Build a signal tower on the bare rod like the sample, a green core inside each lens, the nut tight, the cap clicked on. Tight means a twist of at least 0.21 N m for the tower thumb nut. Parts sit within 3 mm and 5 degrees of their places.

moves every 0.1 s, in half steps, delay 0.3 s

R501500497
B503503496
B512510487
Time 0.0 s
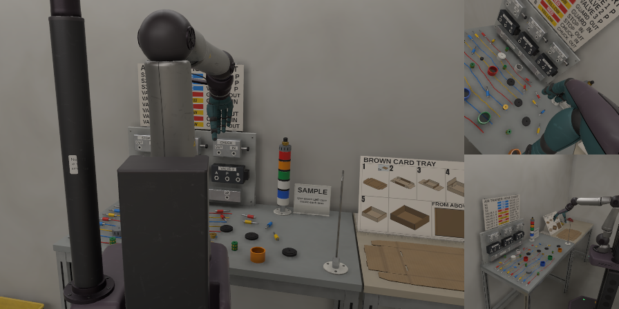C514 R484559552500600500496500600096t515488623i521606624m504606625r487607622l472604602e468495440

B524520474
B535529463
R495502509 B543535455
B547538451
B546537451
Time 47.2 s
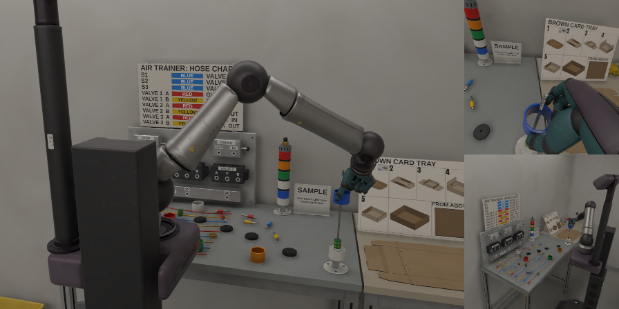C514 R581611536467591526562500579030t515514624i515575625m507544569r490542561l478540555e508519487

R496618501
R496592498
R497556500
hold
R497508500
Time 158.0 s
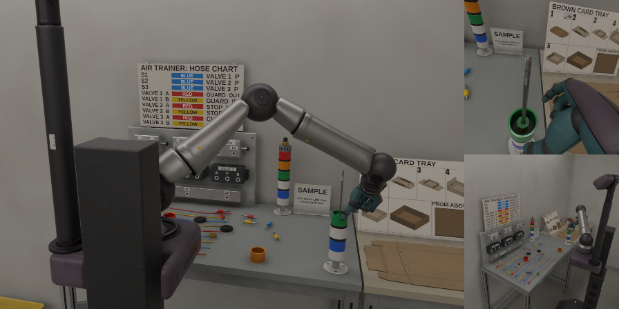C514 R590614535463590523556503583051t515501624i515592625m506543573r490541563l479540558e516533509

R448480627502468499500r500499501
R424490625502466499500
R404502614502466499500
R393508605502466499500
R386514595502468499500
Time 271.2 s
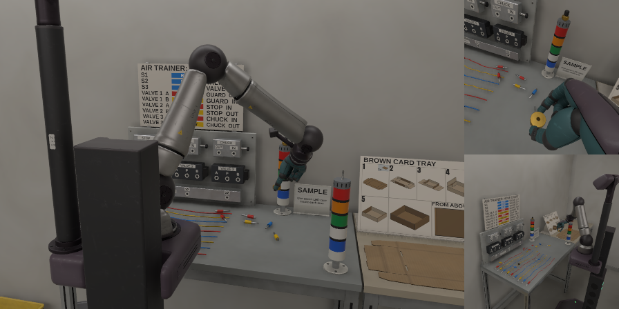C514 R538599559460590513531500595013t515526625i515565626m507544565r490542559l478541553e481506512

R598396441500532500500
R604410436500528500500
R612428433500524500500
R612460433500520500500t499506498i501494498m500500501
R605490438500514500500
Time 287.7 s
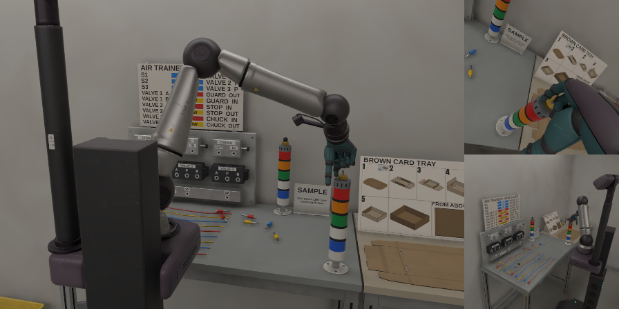C514 R572586529500600500547500589061t515494625i517597625m507544574r490540566l479539559e480504508

Ri499499501
hold
R499498498i500498501
R499496498
R499486498i500499500
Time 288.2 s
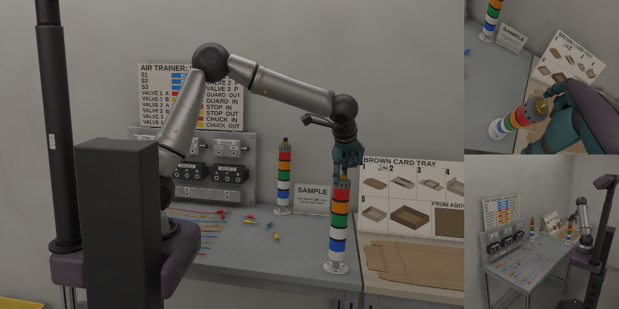C514 R576586530500600500547500588063t515494625i515601625m507544574r490540566l479539559e484506509

R499474498
R501464504
R503462508
R503472508
R501484504
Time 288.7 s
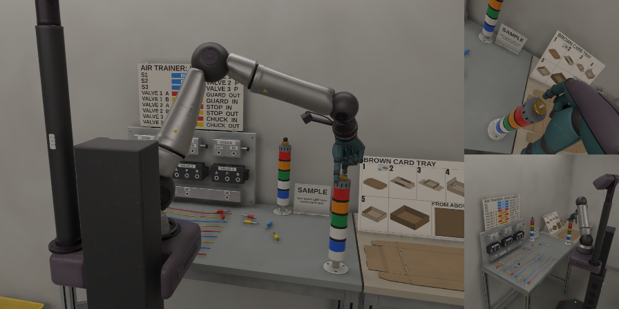C514 R577582530500600500547500588062t515494625i515599626m507544574r490540566l479539559e483506508

hold
hold
hold
hold
Ri501501500m499500505
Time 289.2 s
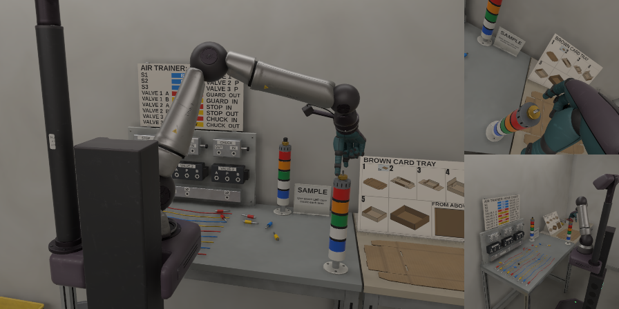C514 R577579531500600500547500588062t515494625i515599626m507544574r490540566l479539559e483506508

Rt500498500i504503500m499501521
Rt500495499i507505499m498522542
Rt500494499i507505499m500555545
Rm501554530
Rm502542510
Rt500499500m501519500
hold
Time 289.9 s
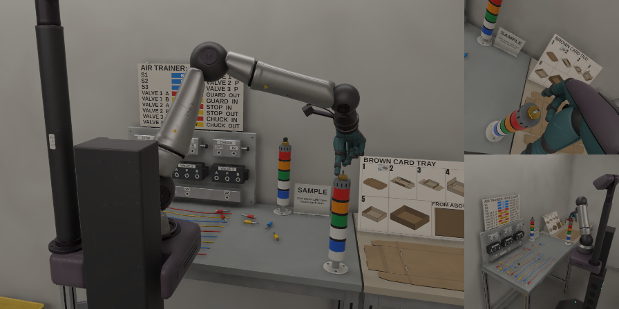C514 R577579531500600500547500588092t515489623i523604625m505587625r490540566l479539559e483506508

hold
hold
R499500498500496500500t500506501i500493501m500493500
R500504500500490500500t500511501i500488501m500488500
R502508503500480500500t500514501i500487500m500488500
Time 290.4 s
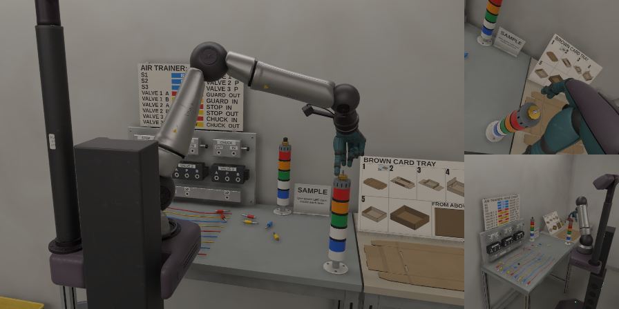C514 R577579531500600500547500588096t515488623i523605624m506606625r490540566l479539559e483506508

R505510504500472500500t500513500i501489500m500488500
R509512506500462500500t500512500i501489500m500488500
R509514509500452500500t500514500i500487500m500488500
R507518510500444500500t500514500i500488500m500488500
R505518511502440499500t500512500i500489500m500488500e563542502
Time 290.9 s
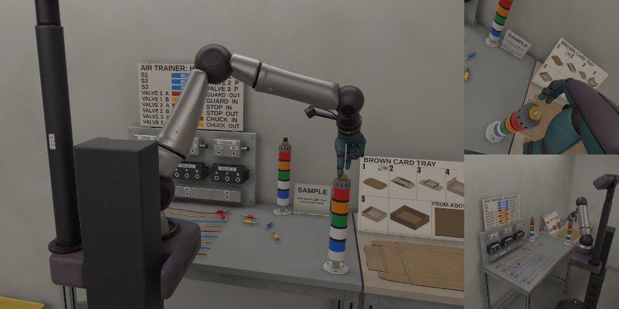C514 R578581532500600500535500594068t515505624i524588626m506589625r490540566l479539559e487508508

R504518512502436499500t500502500i500499500m500498500r500501500
R501516512502434499500t500501500i500497500m500496500
R498514511501434502500m500499500
R497512510501434502500t500505499i500495499m500495499r500500498l500500498
R495510506501438502500t500501500i500499500m500499500r500500501l500499500
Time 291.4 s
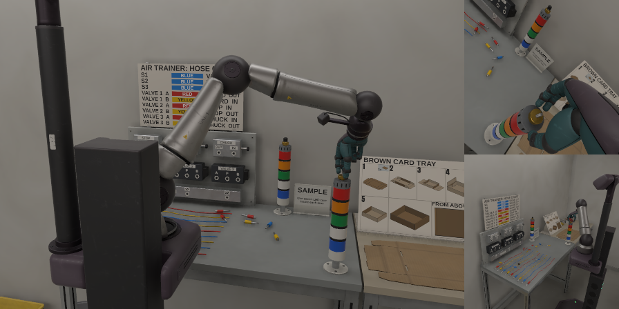C514 R580585534500600500494500600044t515518624i524576626m506577625r490540566l479539559e499516509

R495506503500442500500t500506499i500497499m500497499r500500499l500500499
R496504501500450500500t500501500i500500501m500499500r500500501l500500501
R497500500500456500500t500505500i500498500m500498500r500500498l500501499
R496500498500466500500t500498501i500501501m500501501r500500501l500500501
R496498498500476500500i500501500
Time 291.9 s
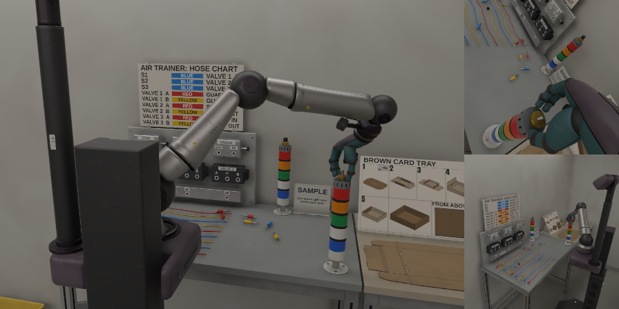C514 R580587536500600500454500589034t515523624i524571625m506572625r490540565l479539559e509524508

hold
hold
hold
hold
Rt500506500i500494500m500494500
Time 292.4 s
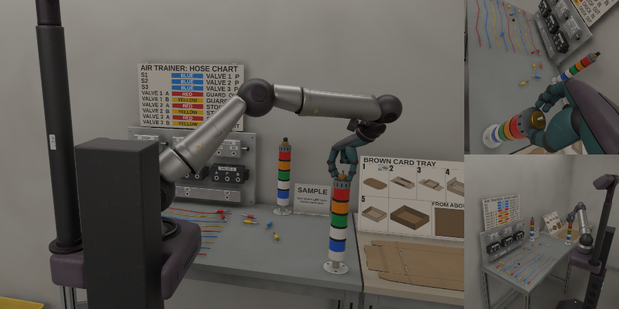C514 R579587536500600500440500580037t515521625i524573626m506573626r490540566l478539560e512528508

R497500500
Rt500506500m500494500
Rt500501500i500494500m500499500
Ri500494500m500500499
Ri500494500
Ri500494499
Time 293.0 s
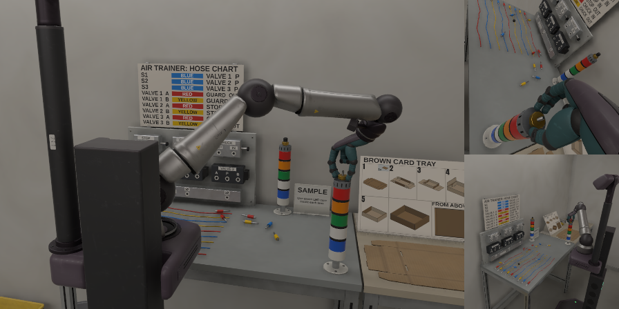C514 R579587536500600500440500580028t515524625i524565626m506570626r490540566l478539560e512528508

Rt501513497i499494498m500493498r500500499l501500499
Rt502525492i498490496m500488496r500500497l501500497
Rt503534487i497485494m499485494
Rt503531488m499490496r500500497
Ri497483494m499491497r500500497l501500497
Rt504530489m500491497
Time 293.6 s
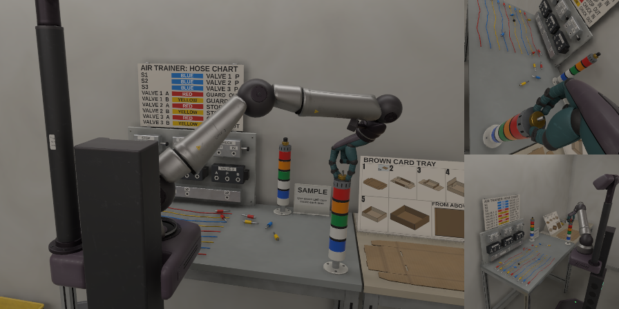C514 R579587536500600500440500580020t515528624i524563625m506563623r490540564l479539558e512528508

Rt505530489r500500497
Rr500500497l500500498
hold
R496500501500508500500
R496500501500522500500t505530488r500501498l500501498
R496500498500536500500
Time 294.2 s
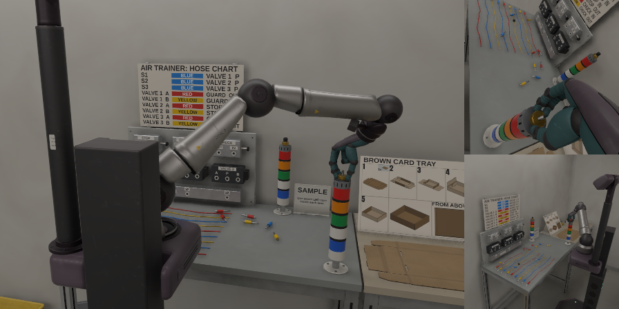C514 R579587536500600500440500580019t514528624i525562625m506562623r490540559l479539553e512528508

R496500498500544500500e466466504
R496500498500548500500i496483494m500490496r499501499l500501499
R497500500500550500500
R497500500500552500500t511530489r499502499
R497500500502552499500
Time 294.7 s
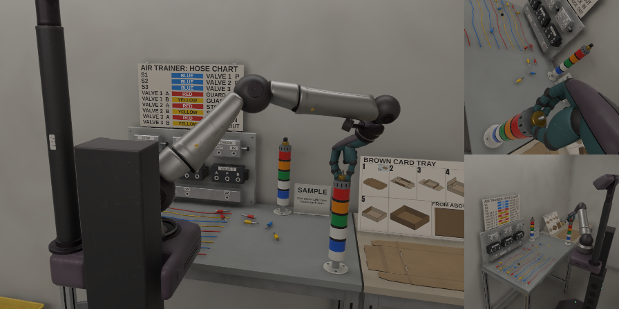C514 R579587536499600500459500591019t510529624i525561625m506563624r490541557l479540551e508523508

R497500500499552498500t514530488m499489495l500501500
R497500500499552498500
R500500500499550498500
R500500500500550500500t513530488i497485494m499488495
R502500499502552499500e456474511
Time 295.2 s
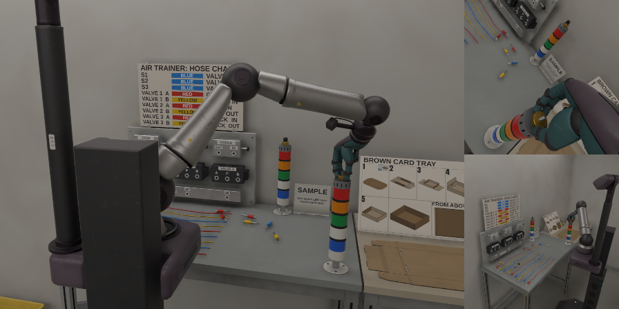C514 R579587536499600500488500599018t511529624i524560625m507564624r490543556l478542551e500516509

R502500499500552500500t515530488
R502498499499552498500
R500498500499552498500
R502498499499544498500
Rt517530488m499487494
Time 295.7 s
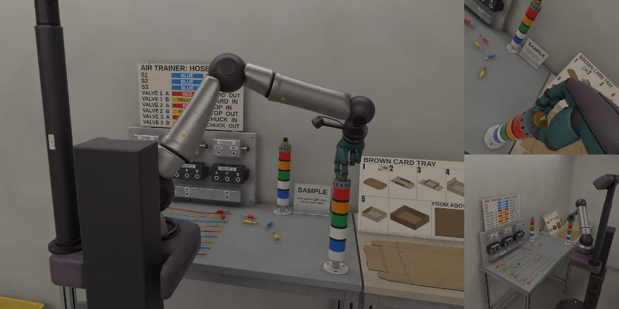C514 R579587536499600501522500598018t510529624i525559625m506564624r490543556l478542551e492511510

R505498497499516498500t508529489m499486494
R506498491t493520492i498489496m500488496
Rt491509496i498490496
Rt492510495i498489496m500489496
Rt492511495
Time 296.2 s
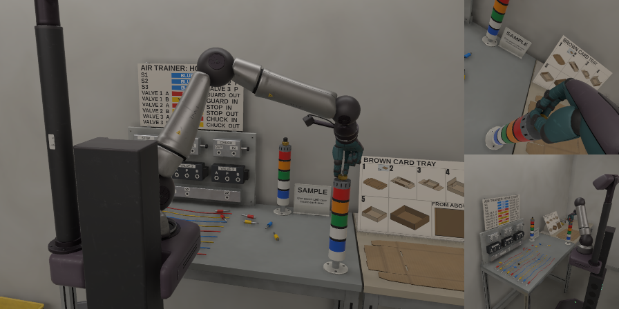C514 R579587537499600500543500590000t528549617i523553623m505560622r490543556l478542551e486509512

Ri498487495m500488495
Rt492512495m500487495
Rt493508497i498489496m500490496
R505498487500502500500t491493503i499500499m500498499r500499502l500499501
Rt491476506i501510500m500508501r500498507l501499504
R506500488t490472506i501516501m500512501r500498506l501498505
R507500490499496498500t489468506i501514500m500512501
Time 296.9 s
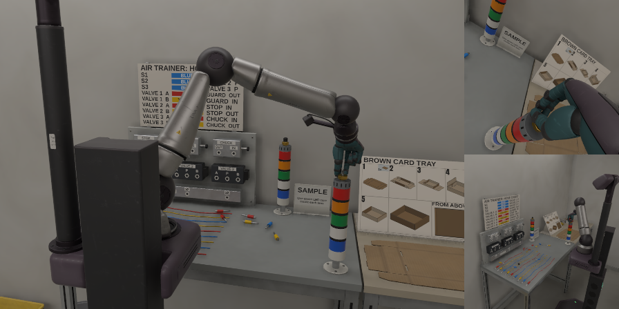C514 R579587537500600500544500590000t528550618i523556625m506561624r490542556l478542551e486509511

R506502488499488498500t487467505i500508500m500506500r500500502
R506502484499468498500t485464505r500500502l500500502
R503502480499444498500t483462504
R504504478497422500500t481460503r500500502
R505504477497406500500t479458502r500500502l500500502
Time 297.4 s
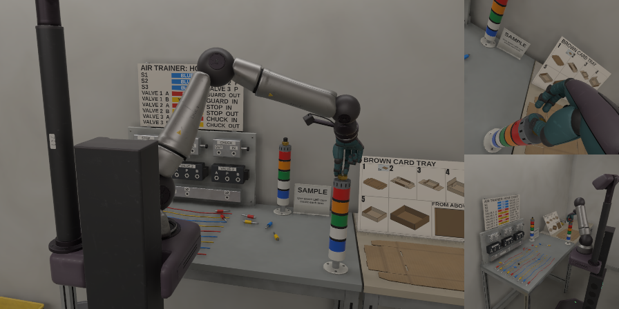C514 R579586539500600501536499593018t526539620i524572625m506573625r490540564l478540557e488509511

R508506477500402500500t478465499e591562490
R500502497501402502500t498505500
R496500501501416502500t507519502l501499501
R494498499501434502500t509521502
R495498496501456502500t506513500
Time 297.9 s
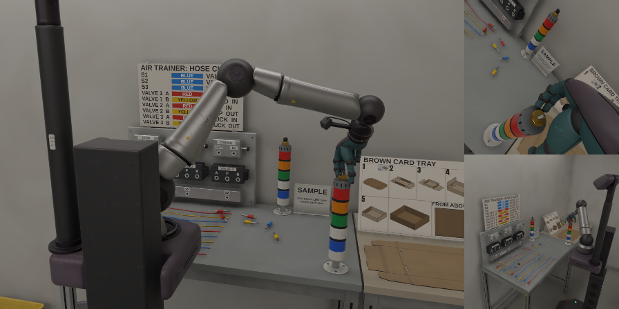C514 R580587536500600500482500598059t505499622i524572625m506573625r490540566l478540559e502518509

Rt503506500
hold
R499498498500496500500
R499498498
hold
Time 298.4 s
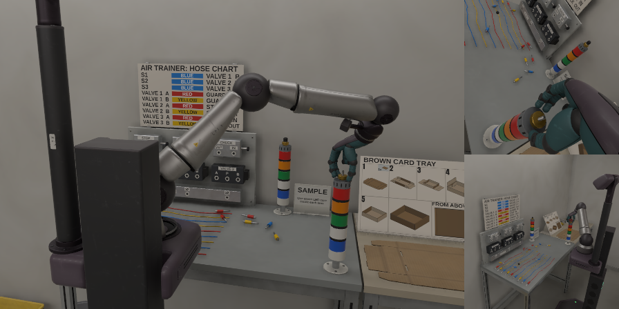C514 R579587536499600500453500588037t515520624i524572625m506573625r490540566l479539560e509524508

hold
Rt500504500i500496500m500496500
hold
Rt500504500i500496500m500496500
R496498498t500504500i500496500m500501500
Rt500499500i500496500
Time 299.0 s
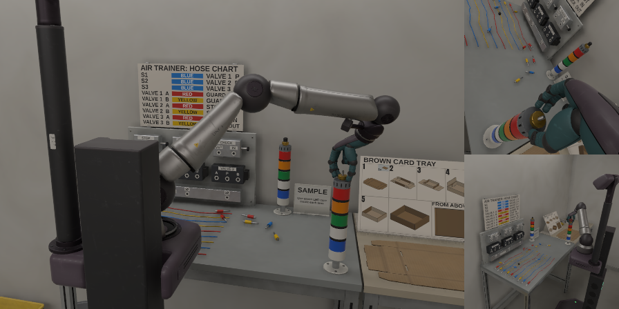C514 R579587536499600500452500588031t515523624i524568625m506571625r490540566l479539560e509525508

Rt500501500i500501500m500499500
Rt501508498i499497499m500496499r500500499l500500499
R496498498500502500500r500500498l500501498
R498498497500514500500m500496499r500500497
R498498497500530500500t501508499r500500497l501500497
R496498498500542500500i500498500m500494499r500500497l500500498
R495498496499548498500t501509498m500494498l500500498
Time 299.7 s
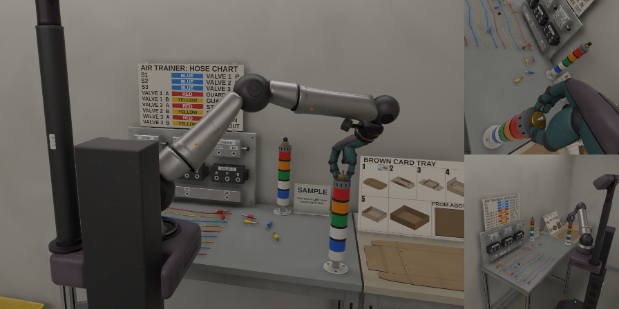C514 R579587536499600500453500588027t515526624i523565625m506571625r490540564l479540558e509524508

R494498499502550499500t503510498i500495499m500496499r500501498l500501498
R494498499502550499500t504512497i499494498m500496499
R497498500502550499500t505512497i499493498e457470508
R496498498500550500500t506514497m500496499
R497498500500550500500t508515496i499493498m500495498
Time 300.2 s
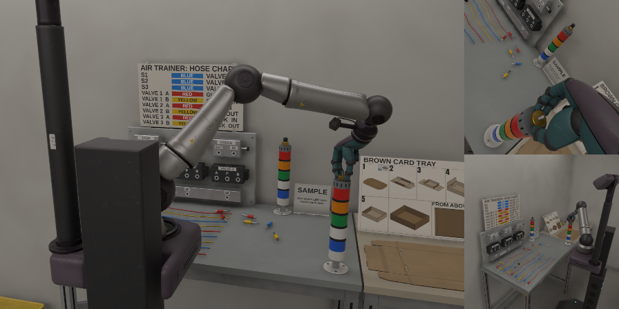C514 R579587536500600500485500599021t511528624i524564625m506565624r490541561l478540555e502518508

R496498501500552500500t509516496i498492498r500501499
R496498501500552500500t510517495i498491498m500494498
R496498501500552500500t510518495l500500499
R497498500500552500500t509519494m500493497r500500499
R500498500500550497500t510520494i498491497m499492497
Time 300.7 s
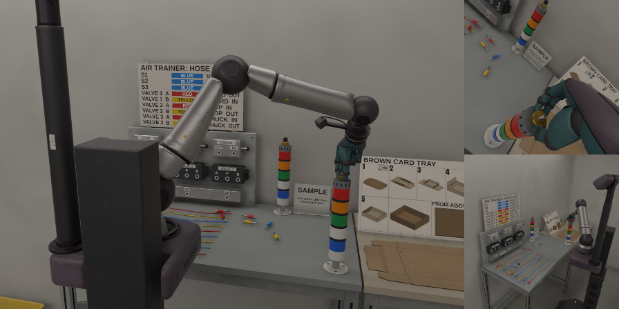C514 R579587535499600500516500599020t511529624i524563625m506565624r490542560l478540554e494512510

R500498500500552497500t510522493m499491497r500500499
R500498500499548498500t511523493i498491497l500501499
R502498499500536500500t512524492i498491497m500489496r500501499
R503498498500522500500t507524491i498491497r500501498
Rt506525491m499487495l501500499
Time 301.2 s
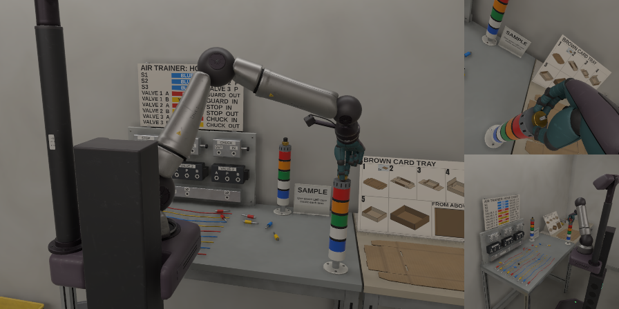C514 R578587536500600500548500588019t515530624i524561624m506566625r490542559l478541553e485508511

Rt506526490
R505498494t499525490i498490496m499484493
hold
Rt498520493i499492497m500487495
Rt500507498i500498499m500496499
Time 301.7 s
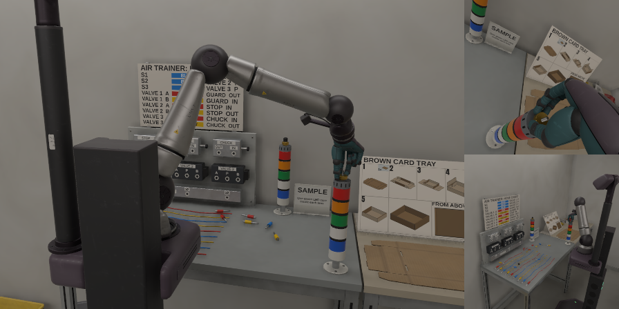C514 R578587536499600501556500583014t521533624i524558624m506565624r490543557l479541552e483507512

R507498493t500499500i500502500m499501500
R508498494t500497500i500504500m499504500
R508498497499500498500t500496500i500505500m499505500
R507498495499490498500t496492500i500511501m500508500r500500503l500498502
R503498498499474498500t493491500i500512501m501504501r500500504l501497503
R499500498500444500500t491491500i500508501r500499504l500499505e547522494
R497500500500414500500t495496500r499500503l500500504
R497500500500388500500t499500500i500499500r500498504
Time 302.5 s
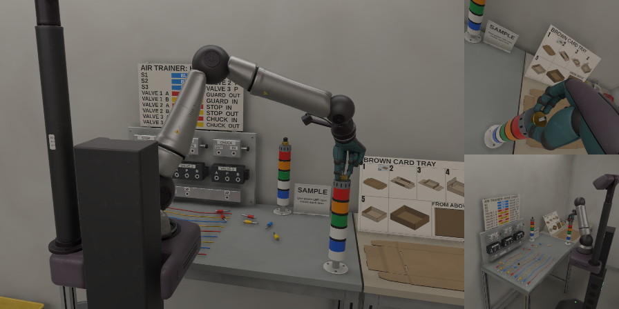C514 R580587536500600500552500585033t519524624i524570625m505573625r490542559l479539554e485508511

R497498500501374502500i500499500l500500502
R496498498501374502500r500498503l500500502
R495498496501382502500r500500502
R495498493503404500500e577570497
R495498493501428502500r500500501l501500501
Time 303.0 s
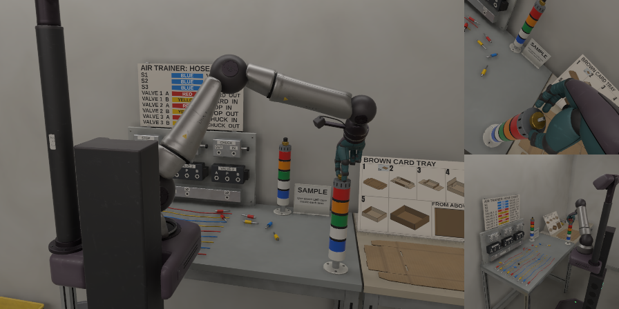C514 R580587537500600499493501600037t515521624i524572625m506573625r490540564l478539558e501517509

R495498496501456502500
hold
hold
hold
hold
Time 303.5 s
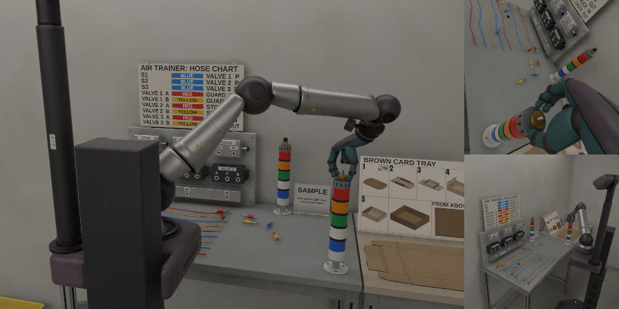C514 R579587536500600500442500581036t515521624i524572625m506573625r490540566l479539560e512527509

R499500498t500504500i500496500m500495500
hold
Ri500496501m500495500
Rt500498500i500496500m500500499
Ri500495500m500500499
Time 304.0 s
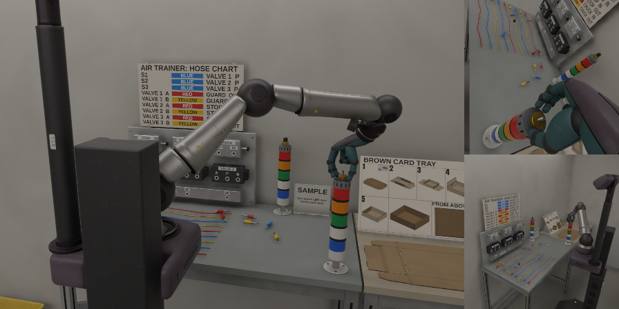C514 R579587536500600500440500580031t515523624i524569625m506570626r490540566l479539560e512528509

hold
Rt501511498i499493498m500493498r500500499l500500499
R498498497500502500500t502523494i498488496m500488496r500500497l500500497
R499498496500516500500t503531490i497483494m500484494
R499498496500530500500r500500497
R499498498500542500500i497480494m500491498r500500497l501501498
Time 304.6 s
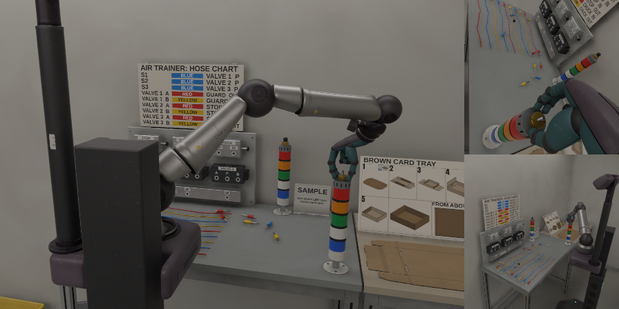C514 R579587536500600500440500580029t515524624i524567626m506569625r490540565l479539559e512528509

R499498498500548500500i497479493m499491497l501501498
R499498498499550498500r500500497l501501498
R498498497499550498500t506527491r500500497l500500498
R498498497500550497500
R498498497500550497500t509526491r500501497l500500498
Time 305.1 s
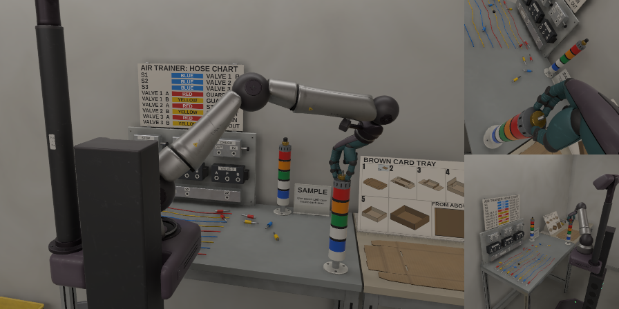C514 R579587536499600500465500594021t512528623i526567626m506562623r490540561l479540555e507523508

R498498497499550498500
R498498497500552500500
R498498497500552500500t513526491m500490496r500501499l500501498e456472511
R498498497499552498500
R498498497499552498500t516525491i494479493r499501499
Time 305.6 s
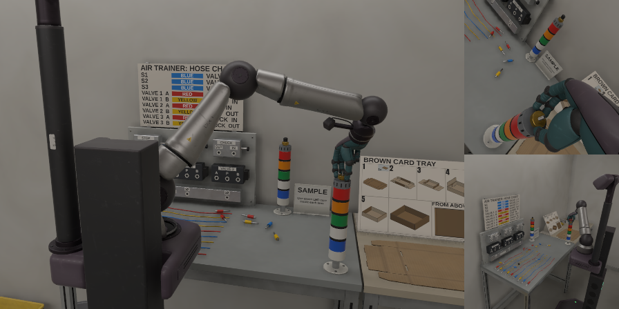C514 R580587536499600500495500600020t508529623i527567626m505562623r490541557l479540553e499516508

R498498497499552498500t518526491r499501499
R493498497499550498500
R489498498500548500500t517524491i495478492m500495498r500501499
R490498500500536500500i494477491
hold
